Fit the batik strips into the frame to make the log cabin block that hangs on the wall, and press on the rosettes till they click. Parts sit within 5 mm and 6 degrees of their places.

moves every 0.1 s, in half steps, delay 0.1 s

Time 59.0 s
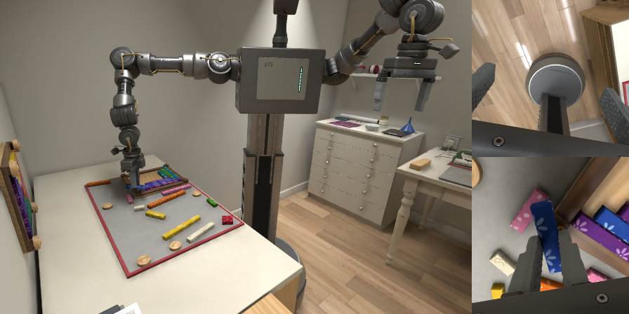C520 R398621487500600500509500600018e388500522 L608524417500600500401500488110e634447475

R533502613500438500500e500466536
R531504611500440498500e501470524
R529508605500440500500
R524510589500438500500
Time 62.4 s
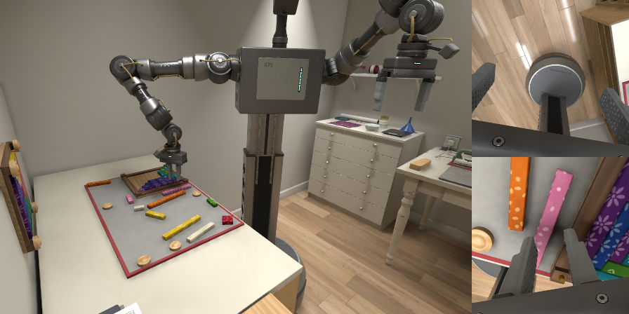C520 R437621503501600500404501527029e389510516 L608524417500600500401500488110e634447475

R605500435500438500500
R603500435500440502500
R605502437500440502500e589570358
R603506439500438502500e599540353
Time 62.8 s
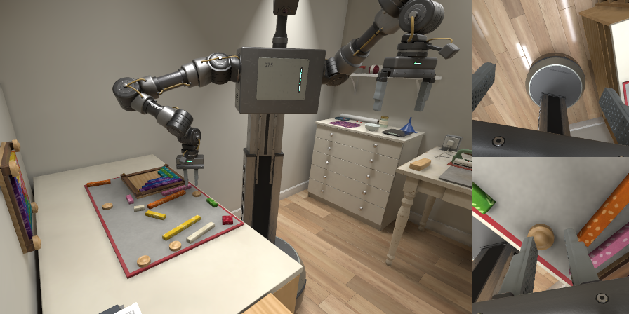C520 R458621491501600500401501485029e400530495 L608524417500600500401500488110e634447475

R590510448500438502500e598512369
R572510459500442502500e583496396
R541506476500462500500e551490441
R514502491e519492479
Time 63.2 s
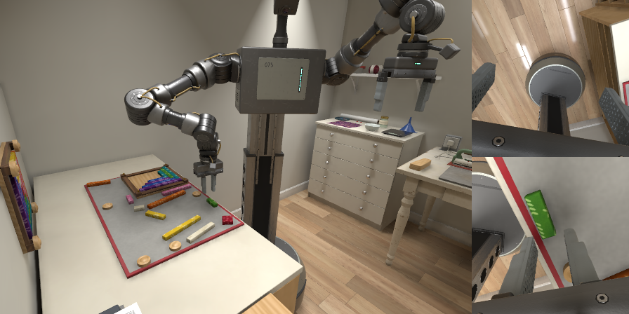C520 R476623480500600500416500446029e419535469 L608524417500600500401500488110e634447475

R500502502
hold
hold
hold
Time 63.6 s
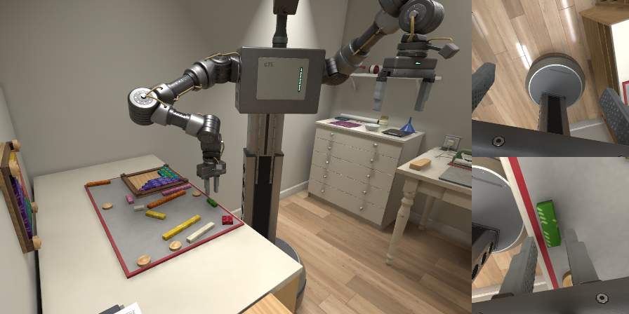C520 R478623479500600500420500440029e422534466 L608524417500600500401500488110e634447475

R502526500
R502552500
R500554502
R498536500
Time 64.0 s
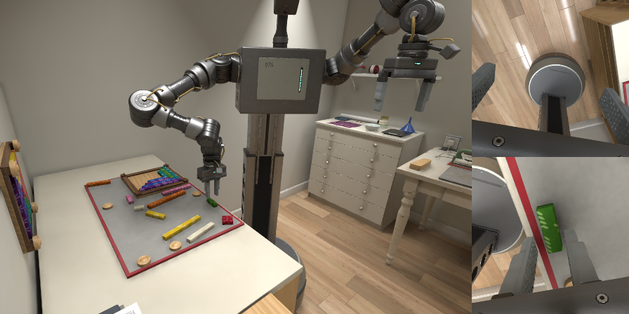C520 R479628479500600500420500441029e422537468 L608524417500600500401500488110e634447475

R498518500
hold
R502500500
hold
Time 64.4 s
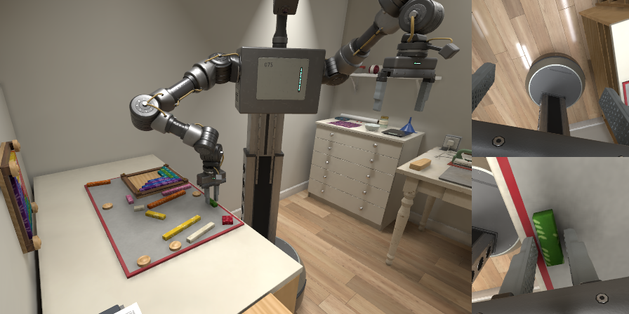C520 R478633479500600500420500441029e421540470 L608524417500600500401500488110e634447475

hold
R500500500500500500470
hold
hold
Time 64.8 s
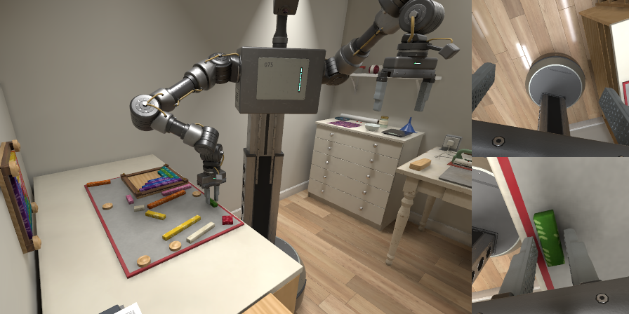C520 R478633479500600500420500441024e421540470 L608524417500600500401500488110e634447475

R500498500
hold
hold
R496480502
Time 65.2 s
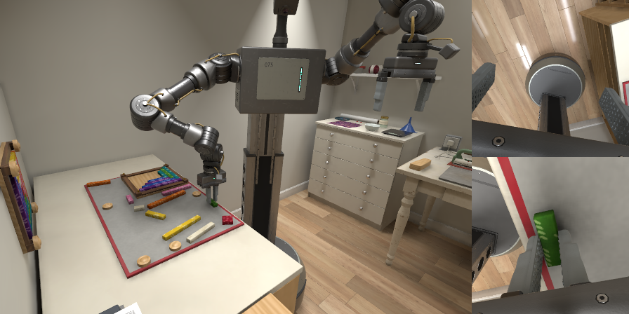C520 R478633479500600500420500441018e421540470 L608524417500600500401500488110e634447475

R492446506
R471430517
R440446535
R414472552
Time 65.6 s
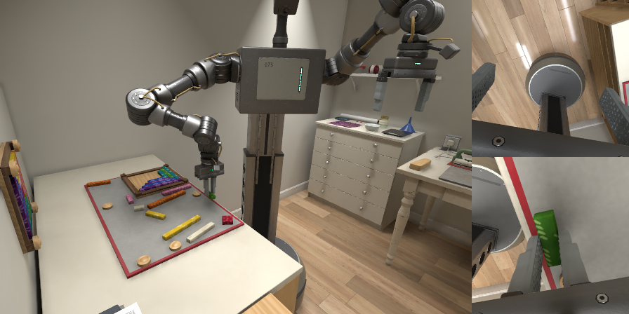C520 R476625480500600500420500441018e419535470 L608524417500600500401500488110e634447475

R401490561500498500500
R399498565
R399500567500498500500
R403500569
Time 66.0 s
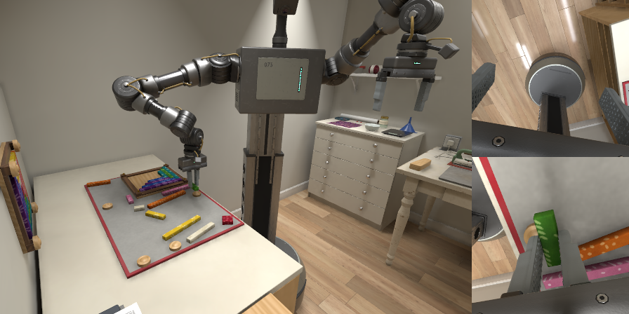C520 R455621493500600500420500440018e401526490 L607524417500600500401500488110e634447475

R407498570
R409498574500498500500
R410498580
R412500582
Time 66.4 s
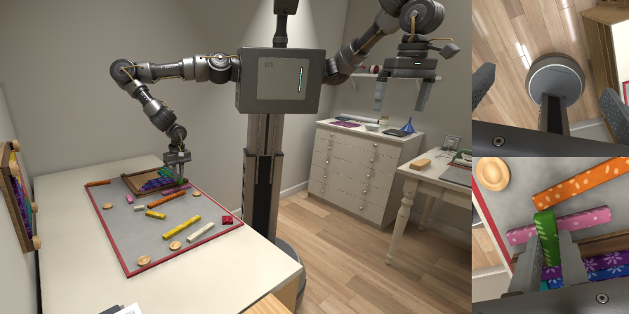C520 R436621507500600500420500439018e389511515 L608524417500600500401500488110e634447475

R414500582e494430578
R416500582498498500500
R418502584
R424506582500498500500
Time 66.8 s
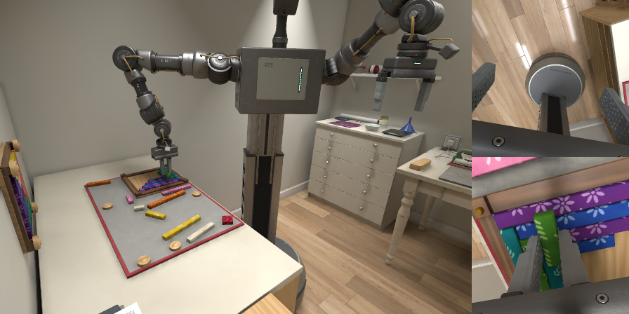C520 R421621521500600500421500439018e387497531 L608524417500600500401500488110e634447475

R433510569500498500500
R454510546
R477506521
hold
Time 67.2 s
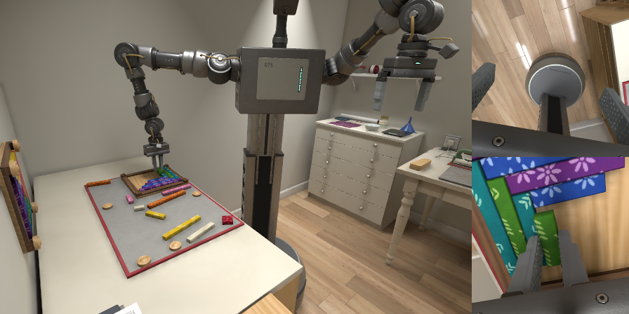C520 R407623535500600500422500438018e388492535 L608524417500600500401500488110e634447475

R502500500
hold
R502502500
R500510500
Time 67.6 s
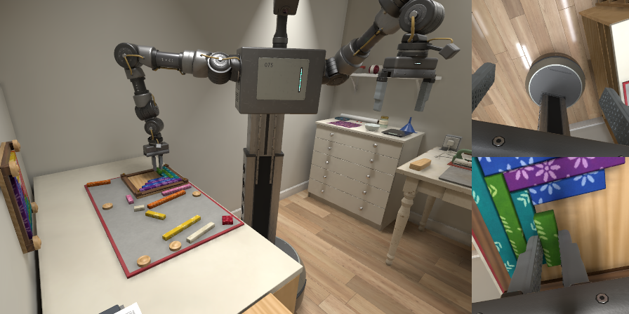C520 R407623535500600500421500438018e388493535 L608524417500600500401500488110e634447475

R500522498e497522474
R502528498e496528468
R504528498e498532468
R504520500
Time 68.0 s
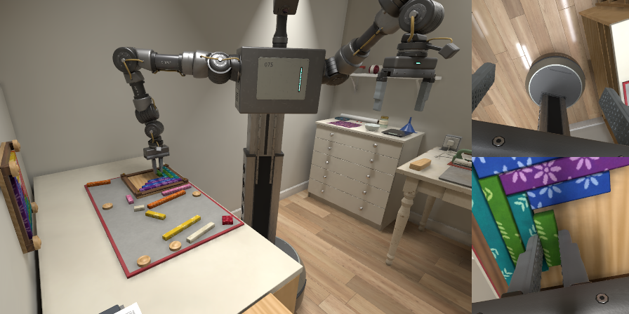C520 R407627535500600500421500438018e387496531 L608524417500600500401500488110e634447475

R506510502
hold
R504500500
hold
